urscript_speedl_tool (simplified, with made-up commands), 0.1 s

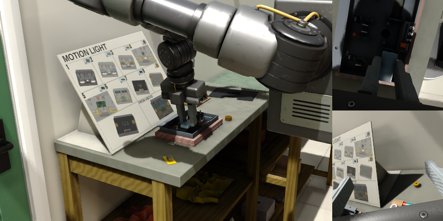R 162 302 1386, -99 10 1, 2 19 98, 110. L 48 430 1061, 14 97 22, 85 0 -53, 21. Base. Camera 486, -1 35 94, 100 3 0

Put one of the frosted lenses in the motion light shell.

right: speedl(in_tool([0.000, 0.000, 0.000, 0.00, 0.00, 0.00]), a=5)
right: rq_move(0)
left: speedl(in_tool([-0.007, -0.001, 0.025, 0.00, 0.00, 0.00]), a=5)
left: rq_move(215)
set_base([0.000, 0.000, 0.00])
